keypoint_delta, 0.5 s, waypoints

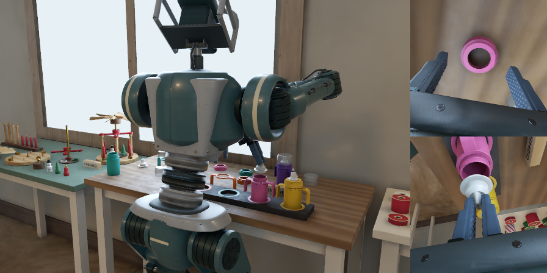R 189 319 1185, 38 90 -23, 52 0 86, 10. L 73 429 1626, 1 100 1, -53 2 -85, 82. Base. Camera 483, 0 19 98, 100 0 0

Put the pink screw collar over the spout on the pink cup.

R500511503500501504496501497 L500519500 B500500500
